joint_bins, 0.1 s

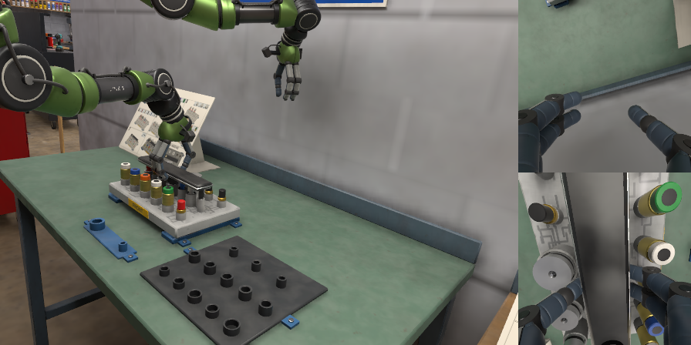R joints -52 13 78 -14 -56 -157, 419 176 103, -4 -2 -100, -84 -54 5, 42, tips 0 -29 144, 12 30 146, -12 30 147. L joints 1 55 42 -40 -101 -88, 744 302 312, 0 0 -100, -17 99 0, 53, tips 0 36 146, 12 -34 147, -12 -34 147. Torso joints 837. Base. Camera 400 -798 440, 24 92 -32, 97 -22 9

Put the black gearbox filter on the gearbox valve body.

128 128 128 128 128 128 55 128 128 128 128 128 128 128 128 128 128 128 128 128 128 128 108 128 128 128 128 128 128 128 128 128 128 128 128 128
